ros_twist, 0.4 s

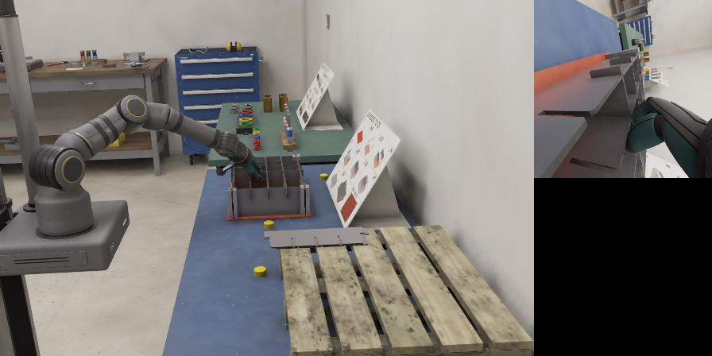R 565 439 850, 56 2 -83, 9 99 9, 1, tips 12 30 105, 19 42 106, 5 45 105. Base. Camera 524 -1313 1444, 3 95 -32, 100 -5 -3

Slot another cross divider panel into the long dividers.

twist: {linear: {x: 0.000, y: 0.000, z: 0.000}, angular: {x: 0.00, y: 0.00, z: 0.00}}
gripper: {position: 0.021}
thumb: {thumb_x: 0.002, thumb_y: -0.025, thumb_z: 0.001}
index: {index_x: -0.002, index_y: 0.029, index_z: 0.000}
middle: {middle_x: 0.000, middle_y: 0.023, middle_z: 0.000}
cmd_vel: {linear: {x: 0.000, y: 0.000}, angular: {z: 0.000}}
